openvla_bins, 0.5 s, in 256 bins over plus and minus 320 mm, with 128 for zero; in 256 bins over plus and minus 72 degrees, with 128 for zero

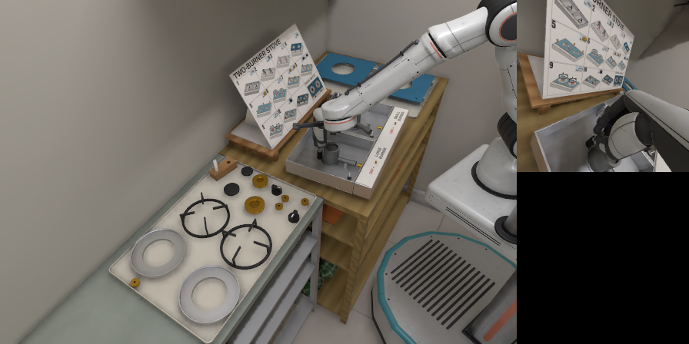R 214 -96 1279, 6 63 78, 2 -78 63, 0, tips 22 56 176, 34 77 178, 9 78 178, -14 61 79, -32 59 72. Base. Camera 942, -8 -70 -71

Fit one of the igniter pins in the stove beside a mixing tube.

128 128 128 128 128 128 33 128 121 129 129 134 128 128 134 129 128 126 132 128 127 132 128 128 128
